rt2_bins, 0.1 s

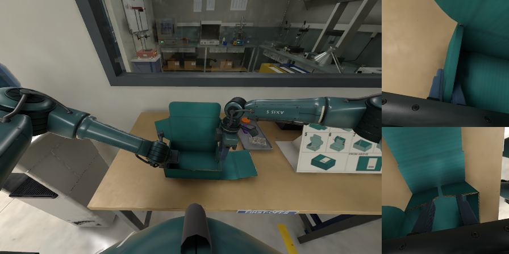R 456 -117 96, -11 9 -99, -99 0 11, 40. L 473 114 27, 51 0 -86, -2 -100 -1, 9. Base. Head 2 40. Camera 113 3 523, 77 2 -64, 3 -100 0

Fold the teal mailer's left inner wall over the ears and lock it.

0 129 121 130 129 120 159 183 128 128 129 128 128 128 255 128 128 128 128 128
